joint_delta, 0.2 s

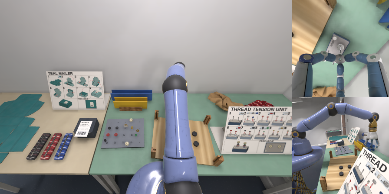R joints 16 57 -22 59 19 67 -15, 600 -274 127, -1 0 -100, 93 -37 -1, 23, tips 0 -21 132, 18 10 132, -15 9 133. Torso joints 580. Base. Camera 18 125 789, 69 -22 -69, -31 -95 0

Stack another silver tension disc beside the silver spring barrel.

R499511504510502479499485t500502499i498497498m502499499
